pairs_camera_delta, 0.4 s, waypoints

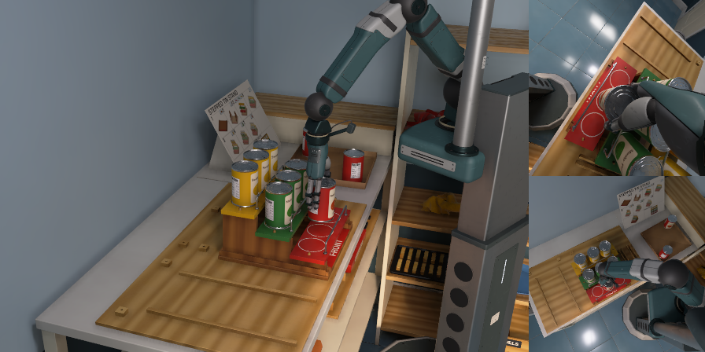R 173 19 1818, 29 52 81, -40 83 -39, 82, tips 17 35 126, 24 131 109, 4 134 117. Base. Camera 969, 1 -91 -41

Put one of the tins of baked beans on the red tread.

position x=+3 y=+3 z=+2 rotation rx=-0.3 ry=+2.1 rz=+1.6 grip=-15 thumb thumb_x=+3 thumb_y=+25 thumb_z=-8 index index_x=-1 index_y=-9 index_z=+6 middle middle_x=+0 middle_y=-1 middle_z=+1 | base forward=+0 left=+0 turn_left=+0.0
